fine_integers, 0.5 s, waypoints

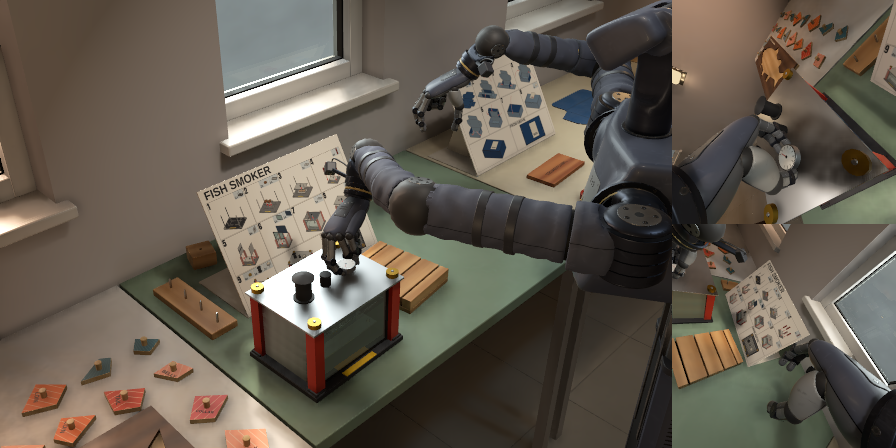R 439 -381 333, 0 0 -100, 99 17 0, 56, tips 14 11 124, 24 82 126, 6 82 125, -10 40 66, -22 39 59. L 560 17 188, -23 11 -97, -48 -87 2, 31, tips 15 -24 124, 24 -71 125, 5 -68 125, -10 -43 56, -22 -42 51. Base. Camera 244 1235 1062, 23 -82 -53, -97 -26 -1
43940,-38115,33259,20200,24022,60,5613,1449,1112,12433,2419,8245,12563,585,8206,12517,-1002,4019,6609,-2158,3859,5932,55997,1748,18811,-29694,7709,3914,3118,1460,-2351,12431,2351,-7127,12495,545,-6809,12514,-994,-4325,5603,-2190,-4201,5065,0,0,0

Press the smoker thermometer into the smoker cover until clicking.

43965,-38073,33263,20120,24084,-17,5602,1455,1121,12434,2417,8263,12564,582,8211,12513,-964,4039,6547,-2129,3829,5926,56025,1748,18073,-29697,7705,3914,1618,1738,-5080,11584,2227,-5789,12195,541,-5483,12031,-1019,-4365,5529,-2123,-4119,5123,-21,0,1
